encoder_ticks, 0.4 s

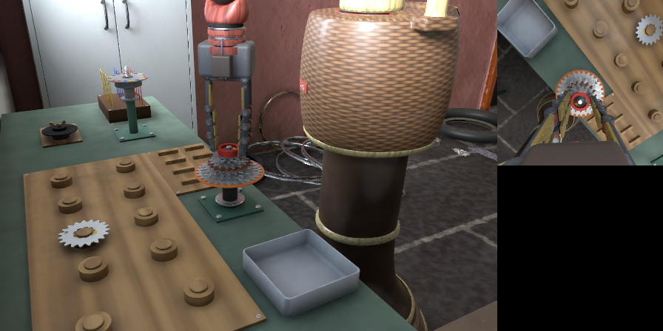R joints -39 27 38 90 1 24 -31, 453 347 134, 0 1 -100, 93 -36 0, 42. Torso joints 393. Camera 555 1088 421, -17 -90 -41, -98 18 0
1604,2361,2478,3069,2058,2322,1696,42,393

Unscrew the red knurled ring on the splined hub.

1604,2359,2479,3071,2046,2326,1074,32,393
